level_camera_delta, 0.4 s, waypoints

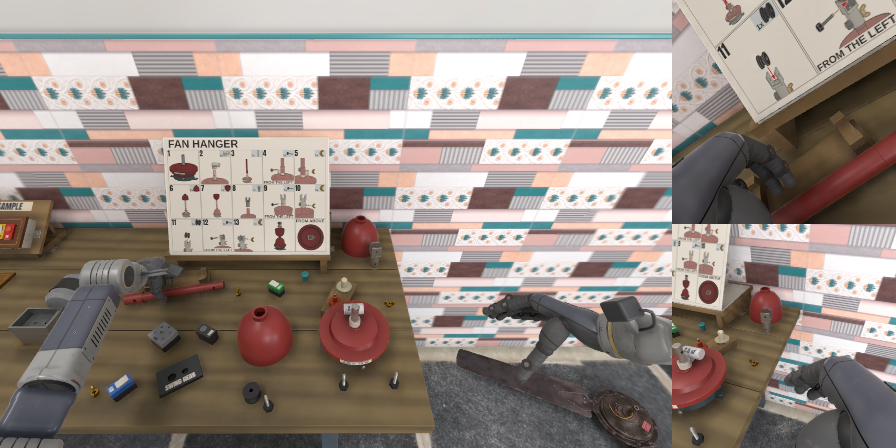R 283 456 297, -57 82 0, 0 0 100, 96, tips 15 -12 123, 21 106 124, 4 106 125, -13 107 122, -28 104 102. L -447 606 544, -5 99 14, 23 14 -96, 34, tips 15 -22 125, 24 -71 126, 6 -71 125, -10 -40 66, -22 -39 59. Base. Head 0 36. Camera 1378, 0 59 81, 100 0 0

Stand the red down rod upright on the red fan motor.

R500500500500500500500t500500500 L500514502500500500499t500499499i500500500r500500500l500500500 B500500500
